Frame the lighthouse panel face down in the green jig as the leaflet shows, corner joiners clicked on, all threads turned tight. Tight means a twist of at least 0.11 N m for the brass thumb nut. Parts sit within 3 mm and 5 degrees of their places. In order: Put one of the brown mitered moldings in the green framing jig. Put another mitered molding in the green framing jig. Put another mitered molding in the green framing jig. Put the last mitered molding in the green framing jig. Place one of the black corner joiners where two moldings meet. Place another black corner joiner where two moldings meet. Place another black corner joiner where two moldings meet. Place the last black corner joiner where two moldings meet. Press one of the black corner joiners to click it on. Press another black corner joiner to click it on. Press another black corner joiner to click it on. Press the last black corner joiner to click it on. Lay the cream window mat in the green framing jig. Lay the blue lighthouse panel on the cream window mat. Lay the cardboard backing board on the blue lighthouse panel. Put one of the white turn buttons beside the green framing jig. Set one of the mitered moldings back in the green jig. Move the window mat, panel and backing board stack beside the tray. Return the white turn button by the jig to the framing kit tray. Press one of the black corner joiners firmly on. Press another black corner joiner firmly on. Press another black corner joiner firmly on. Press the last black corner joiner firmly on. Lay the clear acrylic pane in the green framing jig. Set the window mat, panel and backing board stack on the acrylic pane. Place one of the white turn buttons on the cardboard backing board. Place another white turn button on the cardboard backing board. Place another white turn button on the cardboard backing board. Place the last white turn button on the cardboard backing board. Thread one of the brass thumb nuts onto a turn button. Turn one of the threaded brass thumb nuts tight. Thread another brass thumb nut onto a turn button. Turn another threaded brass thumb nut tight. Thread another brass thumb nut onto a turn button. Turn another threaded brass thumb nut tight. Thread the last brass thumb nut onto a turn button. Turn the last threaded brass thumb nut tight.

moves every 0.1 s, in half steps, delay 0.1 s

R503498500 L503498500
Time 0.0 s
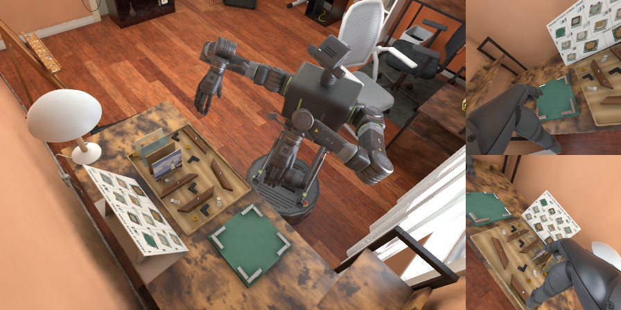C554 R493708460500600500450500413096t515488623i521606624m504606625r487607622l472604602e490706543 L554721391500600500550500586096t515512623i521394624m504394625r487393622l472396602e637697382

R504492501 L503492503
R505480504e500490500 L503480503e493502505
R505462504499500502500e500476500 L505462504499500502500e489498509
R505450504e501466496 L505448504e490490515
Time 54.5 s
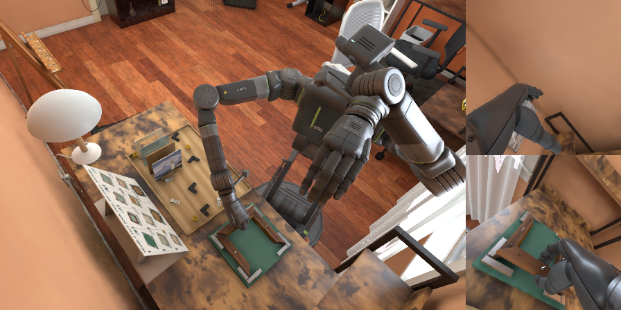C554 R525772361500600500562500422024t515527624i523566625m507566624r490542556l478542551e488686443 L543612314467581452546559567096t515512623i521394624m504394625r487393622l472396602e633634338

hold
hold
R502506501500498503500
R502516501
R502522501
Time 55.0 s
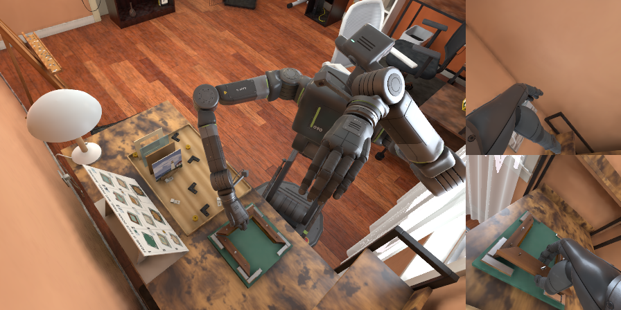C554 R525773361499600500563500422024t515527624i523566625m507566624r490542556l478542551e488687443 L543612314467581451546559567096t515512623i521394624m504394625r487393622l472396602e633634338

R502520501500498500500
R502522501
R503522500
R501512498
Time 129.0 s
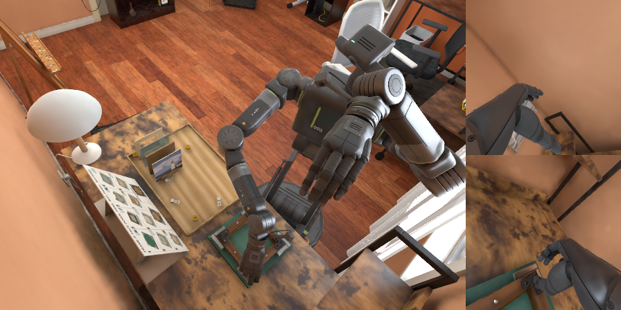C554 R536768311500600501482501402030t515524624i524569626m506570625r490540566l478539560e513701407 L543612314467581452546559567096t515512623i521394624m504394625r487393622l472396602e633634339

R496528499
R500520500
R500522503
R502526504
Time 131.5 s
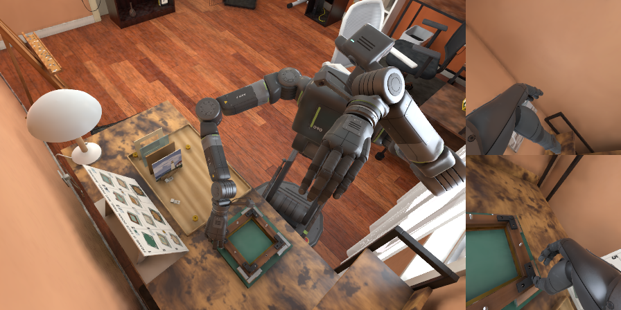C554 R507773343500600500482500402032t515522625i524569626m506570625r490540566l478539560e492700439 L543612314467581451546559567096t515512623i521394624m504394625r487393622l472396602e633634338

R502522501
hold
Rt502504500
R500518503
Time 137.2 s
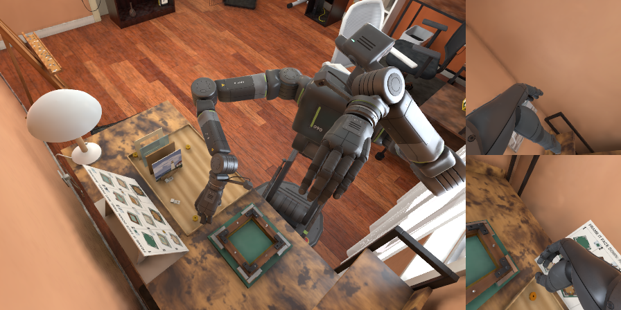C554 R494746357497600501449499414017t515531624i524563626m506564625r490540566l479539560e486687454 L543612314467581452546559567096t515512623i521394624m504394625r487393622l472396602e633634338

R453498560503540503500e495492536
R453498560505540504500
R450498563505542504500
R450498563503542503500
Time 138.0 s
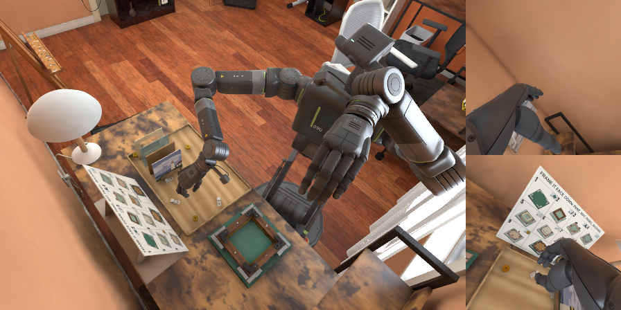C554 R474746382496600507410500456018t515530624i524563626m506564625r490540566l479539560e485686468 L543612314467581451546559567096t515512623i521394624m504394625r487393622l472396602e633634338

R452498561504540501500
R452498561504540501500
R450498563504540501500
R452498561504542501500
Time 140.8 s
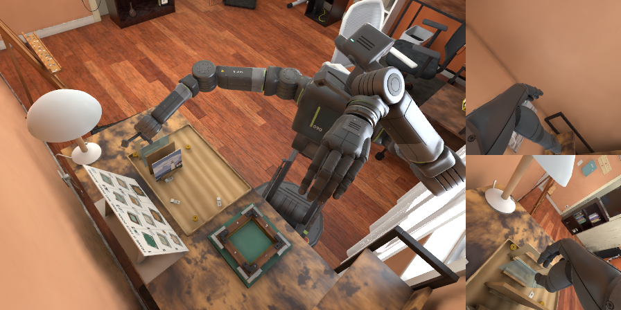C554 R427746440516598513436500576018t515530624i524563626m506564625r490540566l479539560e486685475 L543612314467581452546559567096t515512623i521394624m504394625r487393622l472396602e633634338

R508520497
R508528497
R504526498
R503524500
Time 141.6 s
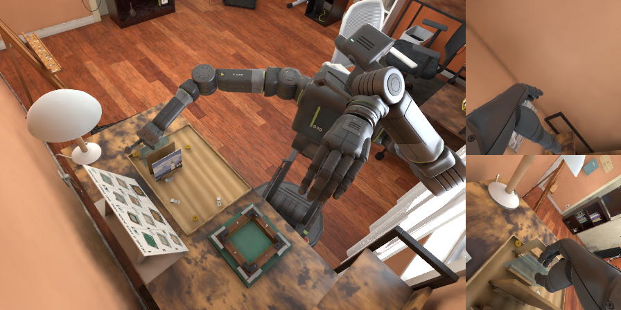C554 R427755439516598513436500576018t515530624i524563626m506564625r490540566l479539560e486688473 L543612314467581452546559567096t515512623i521394624m504394625r487393622l472396602e633634338

Rt500503500i500496500m500497500
Rt500505500i500494500m500495500
Rt500505500i500494500m500495500
Rt500505500i500494500m500495500
Rt500505500i500494500m500495500
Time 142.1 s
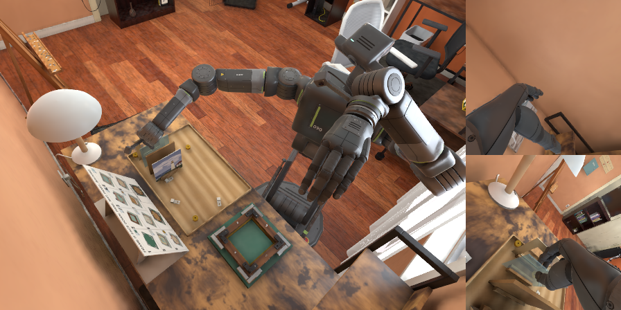C554 R427755439516598513436500576007t515535624i524557626m506559625r490540566l479539560e486688473 L543612314467581451546559567096t515512623i521394624m504394625r487393622l472396602e633634338

Rt500505500i500494500m500495500
Rt500505500m500495500
Rt500505498i499496498m500499499
Rt501513495i498492497m500496497r500501498l500500498
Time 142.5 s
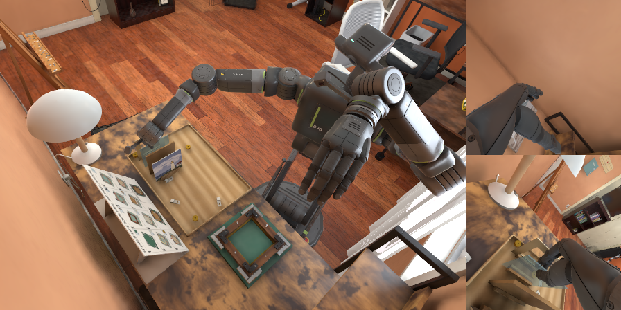C554 R427755439516598513436500576000t515538625i525553627m506554626r490540566l479539560e486688473 L543612314467581451546559567096t515512623i521394624m504394625r487393622l472396602e633634338

Rt502521491i497489495m499493495r500500497l500500497
Rt502521491i496488495m499492496r500500497l501500497
Rt502521491i496487495m499491496r500500497l501501497
Rr500500497
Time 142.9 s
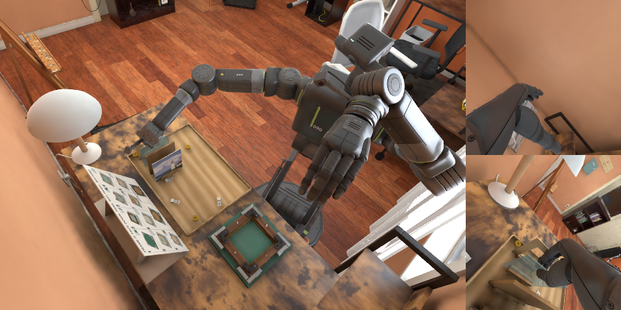C554 R427755439516598513436500577000t515540624i524553626m506553624r490540563l479539557e486688473 L543612314467581452546559567096t515512623i521394624m504394625r487393622l472396602e633634338

Rr500500497l500500498
R506494500r500500497l500500498
hold
Rr500501497l500501498
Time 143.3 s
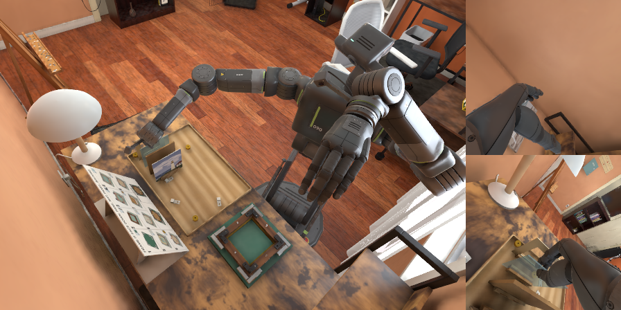C554 R428755439516598513436500577000t515540624i524552626m506553625r490540559l479540554e486688473 L543612314467581452546559567096t515512623i521394624m504394625r487393622l472396602e633634338

hold
hold
R503478500i496487494r499501499l500501499
R503460500
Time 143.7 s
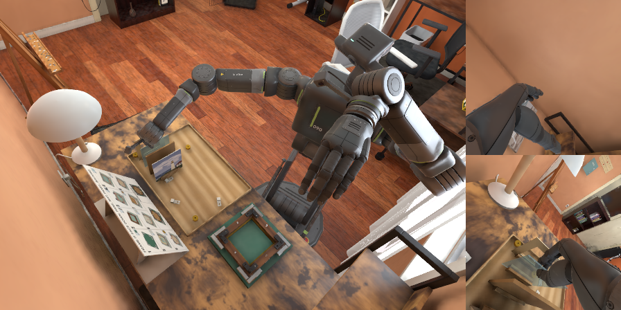C554 R428755439516598513436500577000t515540624i524552626m506553625r490541557l479541552e486687473 L543612314467581451546559567096t515512623i521394624m504394625r487393622l472396602e633634338

R503448500500500500500
R506446500m500492496r500502499
R511436494498500499500
R522428484497500497500
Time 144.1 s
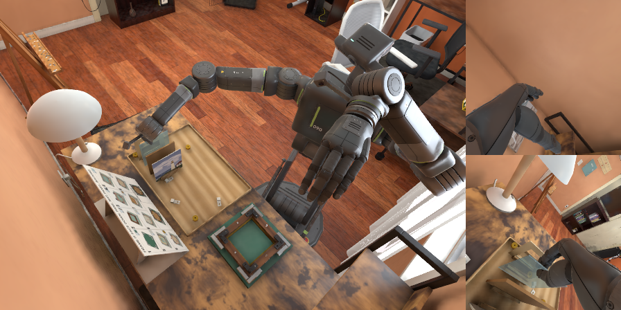C554 R428746439516598513436500577000t515540624i524552626m506553625r490542556l478541551e486685475 L543612314467581451546559567096t515512623i521394624m504394625r487393622l472396602e633634338

R547444461494500495500
R572470438489500491500e500488494
R586486426488500489500
R586488426488500489500
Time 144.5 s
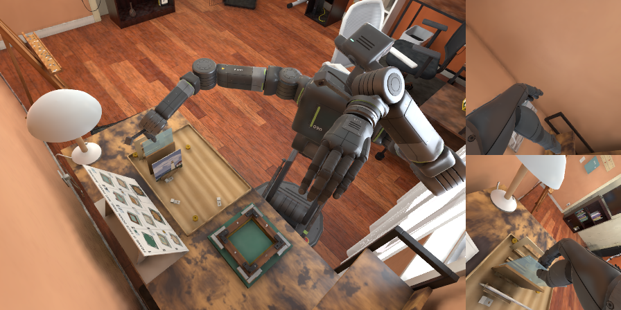C554 R436736432519598509436506576000t515540624i524552626m507553625r490543556l478541551e486682475 L543612314467581451546559567096t515512623i521394624m504394625r487393622l472396602e633634338

R587490425486500488500
R591492420486498485500e498500472
R592492419485498484500e498486469
R594490417483498486500e498472463
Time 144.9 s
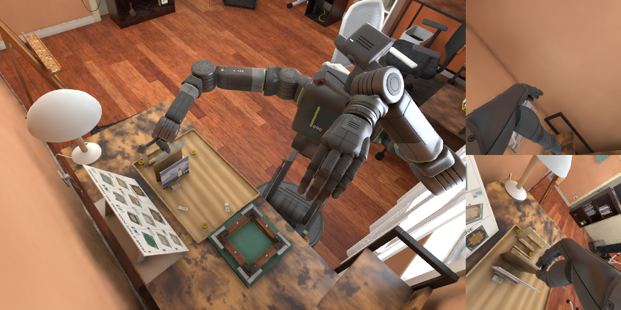C554 R452735418525597502437515576002t516536625i524554626m507554625r490543556l478541551e485682471 L543612314467581451546559567096t515512623i521394624m504394625r487393622l472396602e633634338

R594492417482500484500e499468465
R591498423485500484500e500480463
R587500427485500484500i497490496m499495497e502494462
R584502428483500486500e502504464
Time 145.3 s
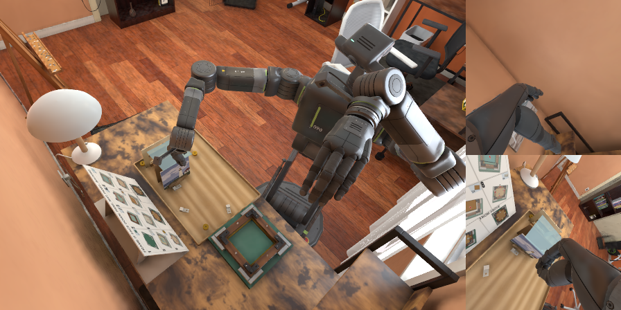C554 R473733399534594491438529573000t516544623i523550625m507549623r490543556l478541551e485677461 L543612313467581452546559567096t515512623i521394624m504394625r487393622l472396602e633634338

R583506429483500486500
R586510426483500486500
R587510425483500486500
R587514427483500486500t502514494i499491496m500497498r500501499l500501499
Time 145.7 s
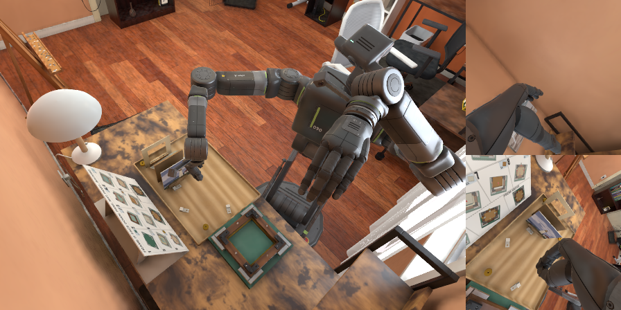C554 R487735386541589482441541570000t515544623i522551625m506549623r490543556l478541551e486679455 L543612314467581451546559567096t515512623i521394624m504394625r487393622l472396602e633634339

R586516429482500487500t500505498i500495498m500501500r500501498l500501498
R583516429482500487500t500499500i501499500m500503502r500500499l500501499e511514454
R583518429483500486500t499499500r500499502l501499502e514514451
R583518429483500486500r500498504l501498503
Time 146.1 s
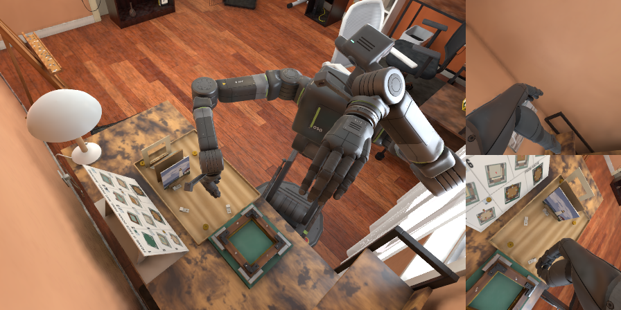C554 R504738371549583473445554564000t515542623i524551626m506551624r490544554l478543550e487682445 L543612314467581452546559567096t515512623i521394624m504394625r487393622l472396602e633634339

R583520429483500486500r500498504l501498503
R583518429483500486500t500502499i499498499l500499502
R576520434485500487500t501509497i498495498m500497498r500500502l500500502
R564524445486500488500t501511497i498494498m500496498r500501499l500501499
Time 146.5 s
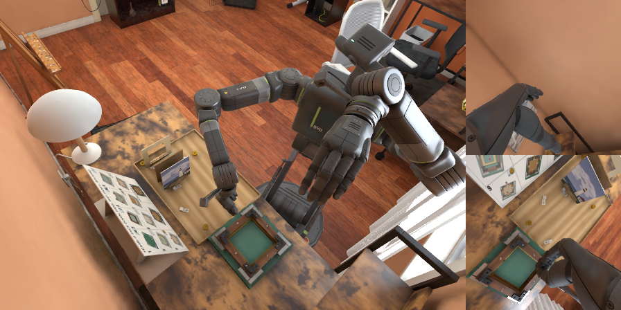C554 R523743354558573463452567557000t515541623i524550625m506552625r490541559l478540554e492688432 L543612314467581452546559567096t515512623i521394624m504394625r487393622l472396602e633634338

R542534465490500494500t501502500i500498499m500501500r500501497
R520540486m500501500r500500499
R506530500t500501499i500499499m500499500l501500501
Rm500499500r500499502l501499502
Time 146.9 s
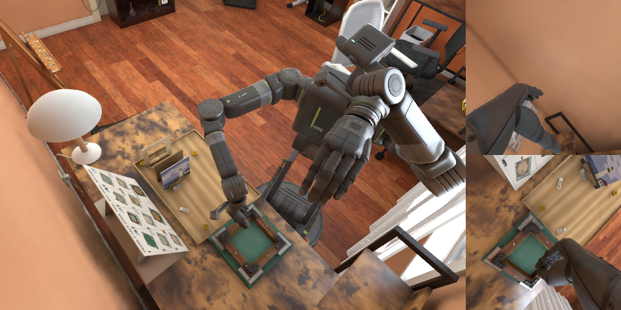C554 R530749347561568460455572553000t515542624i524550625m506553624r490542557l478541552e494692429 L543612314467581452546559567096t515512623i521394624m504394625r487393622l472396602e633634338

Rt500502500i499498500
Rr500500501
Ri499497499
Rm500499500r500500501
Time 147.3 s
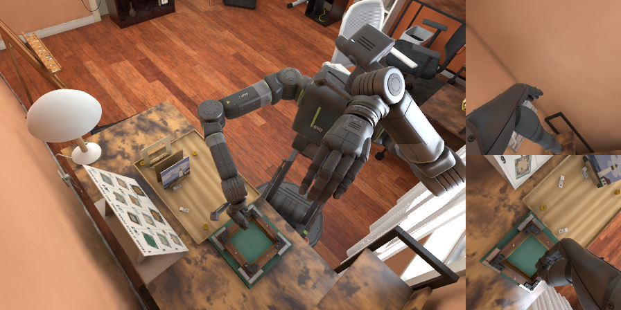C554 R530750347561568459455572553000t515542624i524551626m506552625r490541560l479540554e494693429 L543612314467581451546559567096t515512623i521394624m504394625r487393622l472396602e633634338

Rt501503499
R502498501
hold
R502500501
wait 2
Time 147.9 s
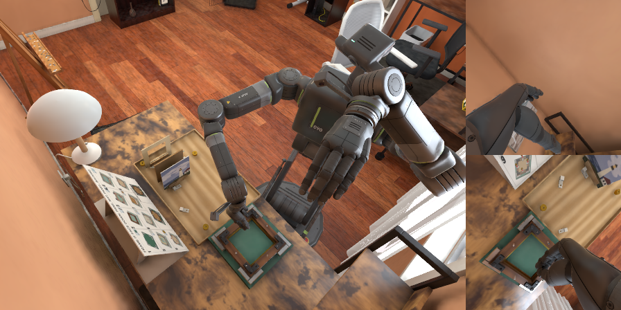C554 R530750347561568459455572553000t515542624i524550626m506552625r490541560l479540554e494693429 L543612314467581452546559567096t515512623i521394624m504394625r487393622l472396602e633634338

hold
R502508507499502507500
R502518510500504516500
R502524510498504517500
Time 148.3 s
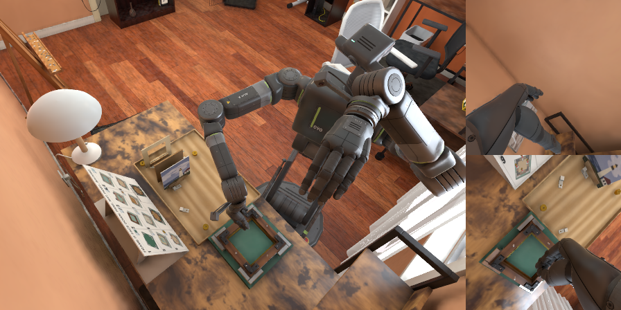C554 R530752348559570459453571553000t515542624i524550626m506552625r490541560l479540554e494694430 L543612314467581452546559567096t515512623i521394624m504394625r487393622l472396602e633634338

R503520508498504511500
R503516508496502505500
R505512507496502499500
R502512504498500496500
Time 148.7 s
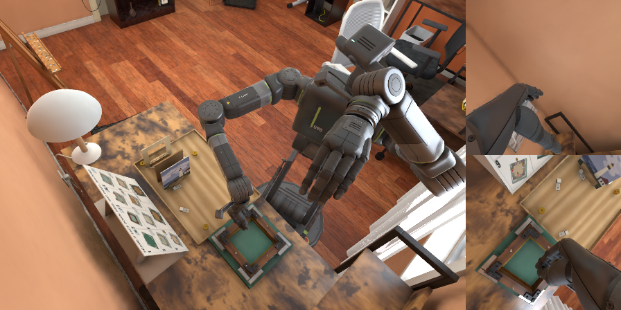C554 R530756349553573457449568553000t515542624i524550626m506552625r490541560l479540554e494695430 L543612314467581452546559567096t515512623i521394624m504394625r487393622l472396602e633634338

R502514501500500494500
R498516499502500494500
R498516496502500494500
R500512494501500493500
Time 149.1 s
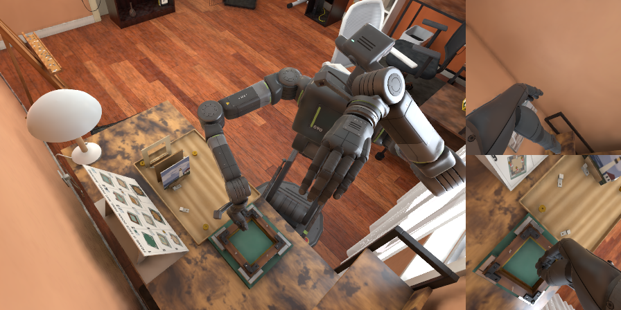C554 R530759350555571456452570553000t515542624i524550626m506552625r490541560l479540554e494697431 L543612314467581452546559567096t515512623i521394624m504394625r487393622l472396602e633634338

R501512496498500493500
R503508497
hold
hold
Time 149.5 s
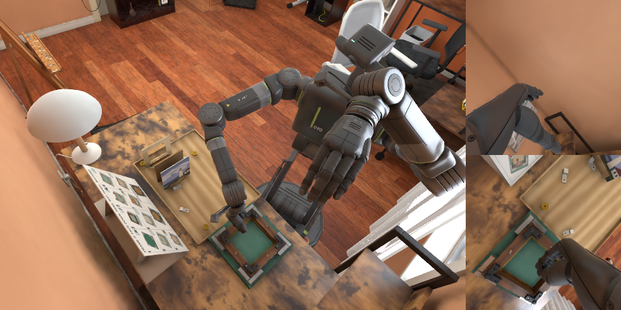C554 R530762348558568456455572553000t515542624i524550626m506552625r490541560l479540554e495699431 L543612314467581452546559567096t515512623i521394624m504394625r487393622l472396602e633634338

hold
R502484501
R502472501
R504466501500500503500
R506468502500502506500
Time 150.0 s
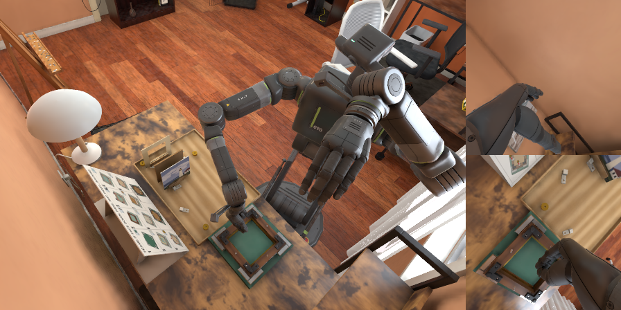C554 R530759348558568456455572553000t515542624i524550626m506552625r490541560l479540554e495698431 L543612314467581452546559567096t515512623i521394624m504394625r487393622l472396602e633634338

R514470502499506513500
R521472503499510520500
R527478505499512523500
R524480505500512521500
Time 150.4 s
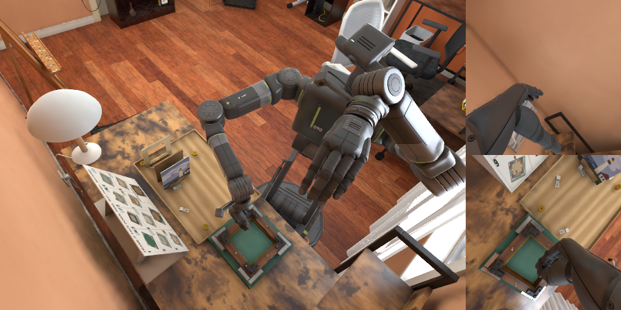C554 R532754349549574453450568555000t515542624i524550626m506552625r490541560l479540554e495694429 L543612314467581452546559567096t515512623i521394624m504394625r487393622l472396602e633634338

R517486504501506514500
hold
hold
hold
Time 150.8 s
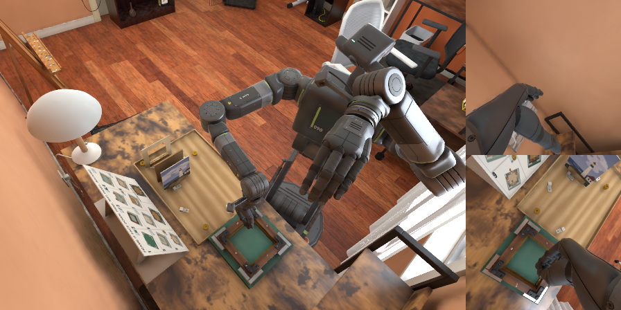C554 R534752349541577452447563557000t515542624i524550626m506552625r490541560l479540554e495692427 L543612314467581452546559567096t515512623i521394624m504394625r487393622l472396602e633634338

hold
R502510507489502498500
R502522513477504499500e487540545
R501528514473504498500e490562555
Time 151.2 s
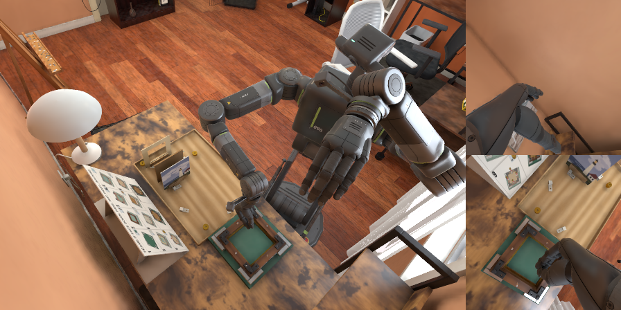C554 R534754350541574446448567553000t515542624i524550626m506552625r490541560l479540554e494695431 L543612314467581452546559567096t515512623i521394624m504394625r487393622l472396602e633634338

R501524511477502496500e496564550
R501520508486500495500e499542534
R503514505493500496500e500522521
R503512503495500496500
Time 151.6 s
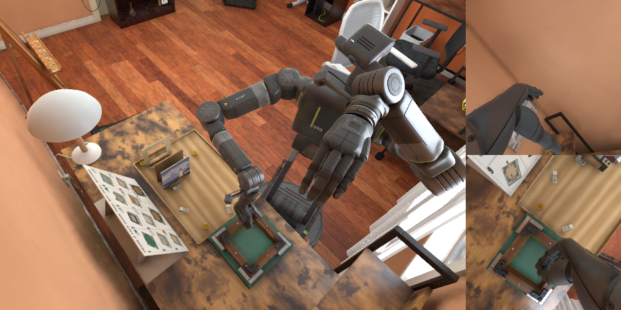C554 R534758351542566438450574545000t515542624i524550626m506552625r490541560l479540554e493704438 L543612314467581451546559567096t515512623i521394624m504394625r487393622l472396602e633634338

R503514503498500496500
R500514500500500494500
R498514499502500494500
R498514496501500493500
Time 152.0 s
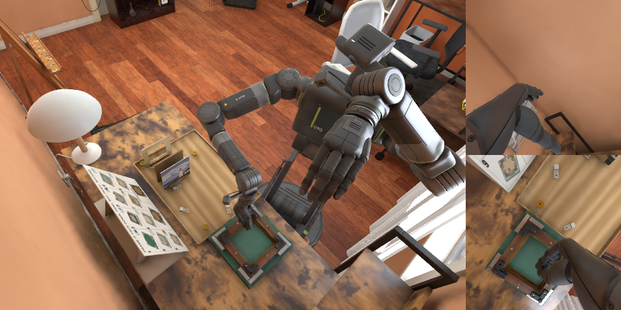C554 R534761351544564437453576545000t515542624i524550626m506552625r490541560l479540554e494706440 L543612314467581452546559567096t515512623i521394624m504394625r487393622l472396602e633634338

R502514494501500493500
R502508494498500496500
hold
hold
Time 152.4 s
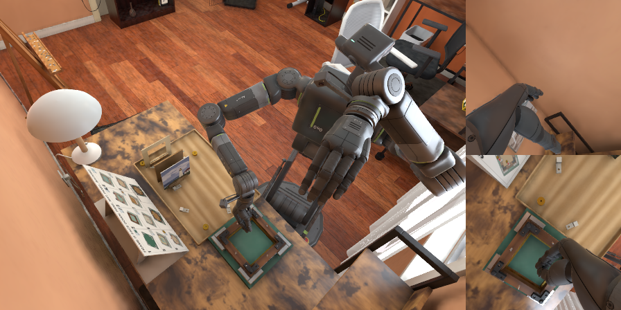C554 R534763350547562437456578545000t515542624i524550626m506552625r490541560l479540554e494708440 L543612314467581452546559567096t515512623i521394624m504394625r487393622l472396602e633634338

hold
Rt500501499i499499499m500500499l500500501
Rt500496500i501507501m500505500r499500502l500500502
Rt500489500i501511500m500510500l500500503
Rt500488501i500513501m500511501r500500502l500500503
Ri499508500r500500502
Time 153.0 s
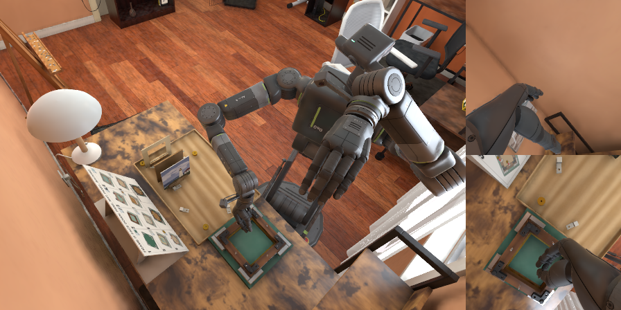C554 R534763350547562437456578545008t515536624i524558626m506559625r490541562l479540557e494708440 L543612314467581452546559567096t515512623i521394624m504394625r487393622l472396602e633634338

Rr500500502
Rr500500502l500499501
hold
R500494503505496497500r500499501
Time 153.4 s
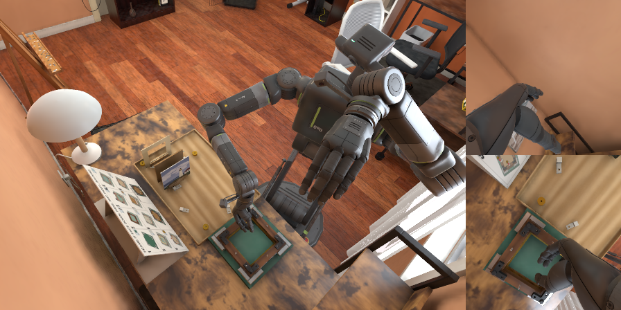C554 R534763350547562437456578545019t515530624i523564626m506564626r490541565l478539559e494708440 L543612314467581452546559567096t515512623i521394624m504394625r487393622l472396602e633634338

R495486506512488492500r500499501l501500501
R491478508518482489500
R489474509522478487500
R489482509522480490500
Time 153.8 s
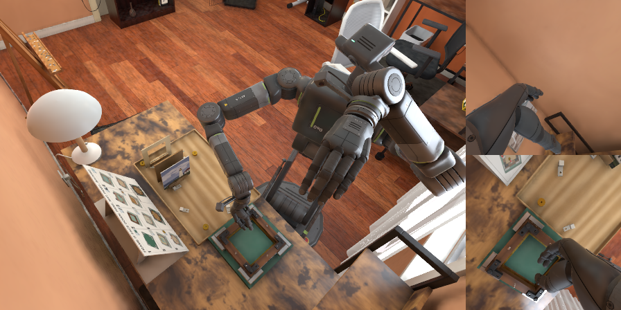C554 R533760352557565450456576549020t515530624i523564626m506564626r490540566l479539560e494705438 L543612314467581451546559567096t515512623i521394624m504394625r487393622l472396602e633634338

R489496509518486495500
R491516513516492500500
R492530512515498508500
R494540510514500512500
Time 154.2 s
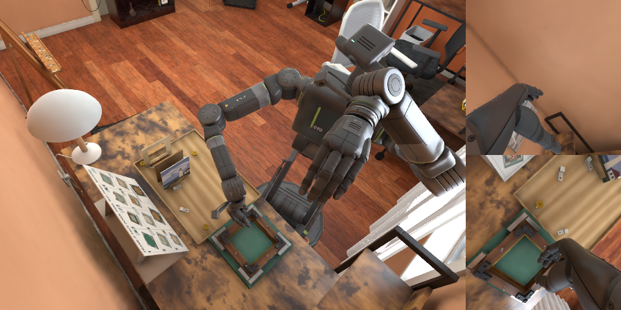C554 R530763355561570462454570554020t515530624i523564626m506564626r490540566l479539560e495704435 L543612314467581452546559567096t515512623i521394624m504394625r487393622l472396602e633634338

R495542509512500513500
R495538509511500509500
R491530513508500507500
R488518516505500504500e496498505
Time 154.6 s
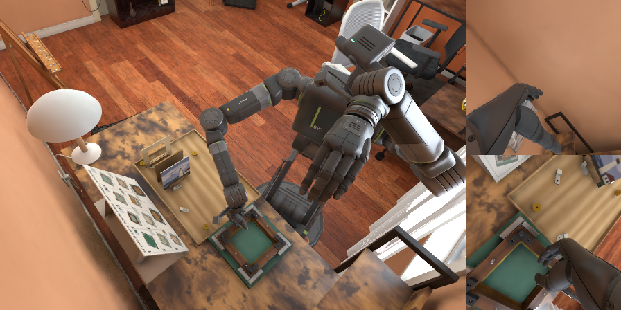C554 R529771357556576467449563559019t515530624i523564626m506564625r490540566l479539560e497706432 L543612314467581452546559567096t515512623i521394624m504394625r487393622l472396602e633634338

R484508521
R487500518
R494498510
hold
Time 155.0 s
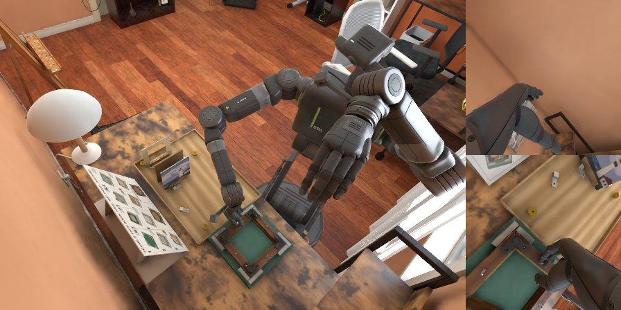C554 R526772360555577468449562559019t515530624i523564626m506564626r490540566l479539560e495706435 L543612314467581452546559567096t515512623i521394624m504394625r487393622l472396602e633634339

Ri500500499
hold
R503492500
R502462501
R502426501
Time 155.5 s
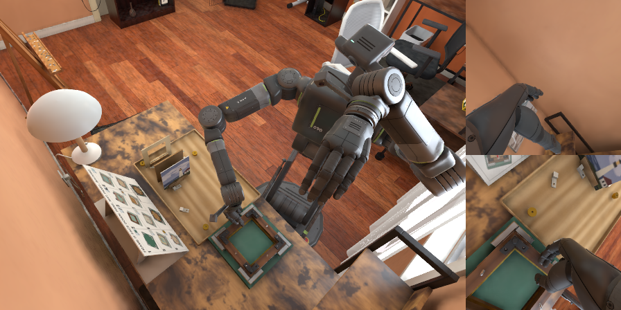C554 R526771360555577468449562560020t515530624i524564625m506564626r490540566l479539560e495706435 L543612314467581452546559567096t515512623i521394624m504394625r487393622l472396602e633634339

R500400503
R498390506502500501500t500501500i500499501m500499500
R481394518505500504500t500504499i500500501m500498499l500500499e484446510
R461406532508500507500t500501500i500499500m500499500l500500499
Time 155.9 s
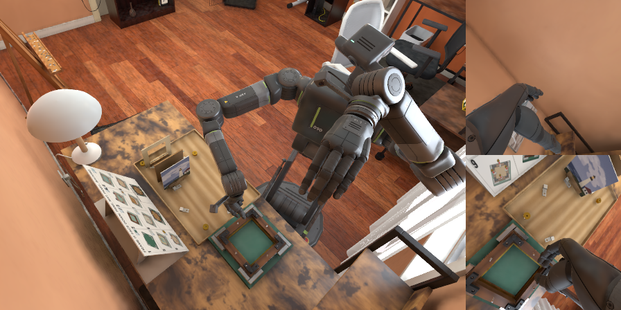C554 R525752360555577468448561560019t515530624i524564626m506564625r490540566l479539560e493699436 L543612314467581452546559567096t515512623i521394624m504394625r487393622l472396602e633634339

R440434551509500508500l500499500
R425462565511500509500l500500501
R417484571514500512500t500499500
R414494571512498513500
